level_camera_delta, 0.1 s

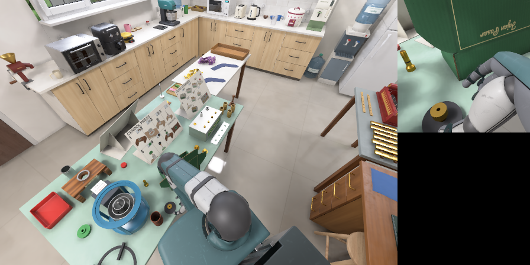R -133 1003 305, -76 64 6, 8 0 100, 46, tips 15 5 124, 15 89 126, 6 43 75. Base. Camera 1063, 0 76 66, 100 0 0

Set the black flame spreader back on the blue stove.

R491507501500497500486t500512500i500490500m500500500
